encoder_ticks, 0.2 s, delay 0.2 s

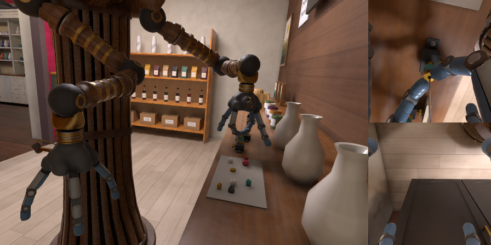R joints -69 57 107 106 127 85 47, 571 -165 901, 0 0 -100, 0 100 0, 195, tips 0 -110 179, 109 0 179, 0 109 179, -109 0 179. L joints 87 64 -99 115 63 -93 129, 522 471 1015, 0 0 -100, 18 -98 0, 11, tips 0 15 163, 123 0 175, 0 -16 163, -118 0 177. Torso joints 522. Base. Camera 1189 -190 1273, -84 49 -23, 49 87 5
1260,2692,3262,3252,3490,3019,2581,195,0,-110,179,109,0,179,0,109,179,-109,0,179,3041,2778,916,3357,2759,991,3521,11,0,15,163,123,0,175,0,-16,163,-118,0,177,522,0,0,2048

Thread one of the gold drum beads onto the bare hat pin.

1260,2692,3262,3252,3490,3019,2581,195,0,-110,179,109,0,179,0,109,179,-109,0,179,3041,2778,918,3360,2760,989,3523,12,0,16,163,124,0,175,0,-17,163,-117,0,177,522,0,0,2048
